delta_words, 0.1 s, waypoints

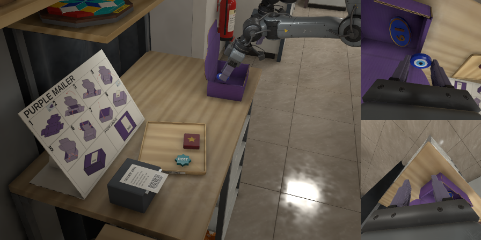R 344 611 1495, -20 98 7, 53 16 -83, 50. L 184 654 1233, -40 91 8, -22 -1 -98, 50. Base. Camera 771, 1 58 81, 100 -1 0

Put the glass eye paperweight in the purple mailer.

R right 0 tipaway 0 L right 6 away 53 tipaway 1 cw 2 tipright 1 close 5 B500500500
